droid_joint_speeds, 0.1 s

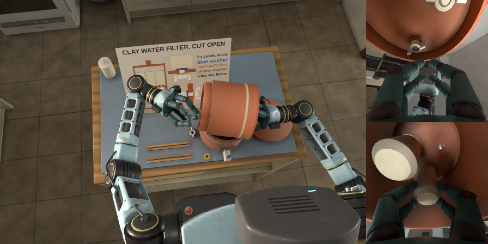R joints 5 36 -19 105 131 -69 115, 391 -63 1089, -5 99 13, -38 10 -92, 35, tips 19 -25 131, 19 26 131, -19 24 131, -19 -24 130. L joints 37 22 -29 67 137 -115 121, 404 95 1125, -65 -74 18, 38 -11 92, 8, tips 18 12 131, 19 -12 131, -19 -12 131, -19 12 131. Torso joints 791. Base. Camera 116 150 1941, 32 -3 -95, -11 -99 0

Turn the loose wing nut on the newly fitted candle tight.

[0.00, 0.00, 0.00, 0.00, 0.00, 0.00, 0.00, 0.83, 0.000, 0.000, 0.000, 0.000, 0.000, 0.000, 0.000, 0.000, 0.000, 0.000, 0.000, 0.000, -0.01, -0.05, -0.02, 0.03, -0.03, 0.07, 0.00, 1.00, 0.000, 0.000, 0.000, 0.000, 0.009, 0.000, 0.000, 0.000, 0.000, 0.000, 0.000, 0.000, 0.000, 0.000, 0.000, 0.00]
